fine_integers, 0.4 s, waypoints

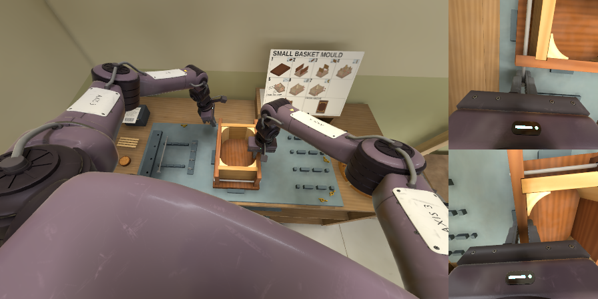R 499 39 141, -1 0 -100, -37 93 0, 18. L 586 303 133, 8 -22 -97, -93 -38 0, 6. Base. Head 25 60. Camera 118 30 823, 44 20 -87, 42 -91 0
49915,3923,14067,5961,-30795,-42,1783,58595,30253,13336,24855,-16703,2870,648,0,0,0,4288,10555

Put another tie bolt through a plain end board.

49915,3924,14052,5953,-30799,-90,0,58641,30086,13313,24841,-16695,2894,0,0,5,0,4266,10556
